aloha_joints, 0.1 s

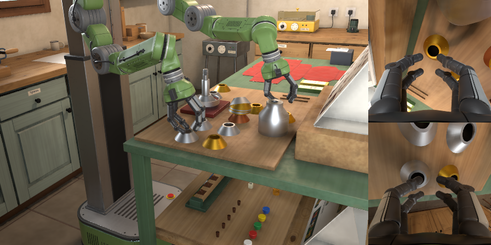R joints 16 -19 45 85 149 115 118, 494 -282 61, 30 5 -95, 94 16 31, 26, tips 18 -21 146, 18 21 147, -18 21 146, -18 -21 147. L joints -21 41 19 33 137 96 -164, 696 29 81, 28 14 -95, -87 -37 -31, 26, tips 19 21 147, 18 -21 146, -18 -21 147, -18 21 146. Torso joints 737. Base. Camera 974 -1160 481, -46 80 -38, 87 49 -3
[-0.360, 0.710, 0.340, 0.568, 2.393, 1.678, -2.867, 0.21, 0.019, 0.021, 0.147, 0.018, -0.021, 0.146, -0.018, -0.021, 0.147, -0.018, 0.021, 0.146, 0.280, -0.337, 0.784, 1.483, 2.606, 2.013, 2.053, 0.21, 0.018, -0.021, 0.146, 0.018, 0.021, 0.147, -0.018, 0.021, 0.146, -0.018, -0.021, 0.147, 0.737, 0.000, 0.000, 0.000]

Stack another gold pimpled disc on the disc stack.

[-0.323, 0.859, 0.182, 0.466, 2.501, 1.500, -2.863, 0.21, 0.019, 0.022, 0.146, 0.018, -0.021, 0.146, -0.018, -0.020, 0.147, -0.018, 0.020, 0.147, 0.281, -0.340, 0.785, 1.485, 2.606, 2.014, 2.051, 0.21, 0.018, -0.021, 0.146, 0.018, 0.021, 0.146, -0.018, 0.020, 0.146, -0.018, -0.021, 0.147, 0.737, 0.000, 0.000, 0.000]
